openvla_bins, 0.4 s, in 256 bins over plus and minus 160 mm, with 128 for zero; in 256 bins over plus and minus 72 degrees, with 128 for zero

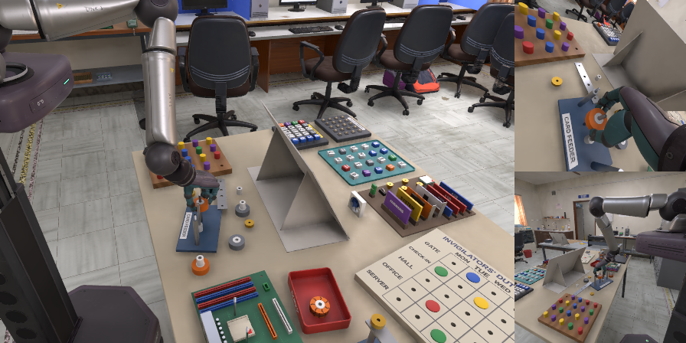R -160 88 1024, -5 82 58, 67 -40 62, 36, tips 14 20 124, 24 71 125, 6 71 125, -11 42 56, -22 42 51. Camera 749, 4 -82 -57

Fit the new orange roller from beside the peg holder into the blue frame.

127 154 146 128 128 128 56 128 128 128 128 128 128 128 128 128 128 128 128 128 128 128
